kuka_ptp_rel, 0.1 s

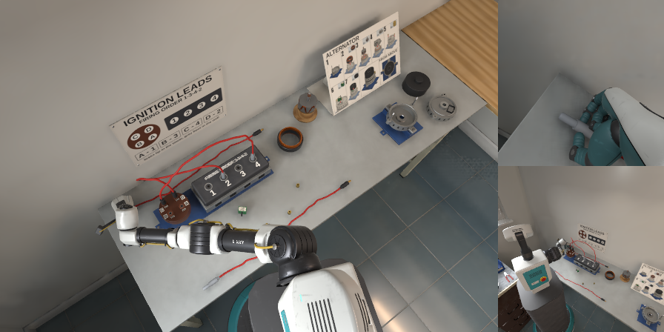R joints 41 23 30 -16 -50 67, 547 -561 -4, 6 2 -100, 35 -94 0, 6, tips 17 31 107, 18 60 108, 6 44 74, -10 40 66, -21 39 60. Torso joints 450. Base. Camera 158 -14 1374, -10 -42 -90, -97 24 -1

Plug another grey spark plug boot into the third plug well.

PTP_REL {A1 0.05, A2 0.00, A3 -0.10, A4 -0.01, A5 0.05, A6 0.00}
GRIP(2.6)
SET_thumb({thumb_x 1.0, thumb_y -1.3, thumb_z -1.9})
SET_index({index_x 1.0, index_y -5.3, index_z -1.9})
SET_middle({middle_x 0.1, middle_y -0.2, middle_z -1.6})
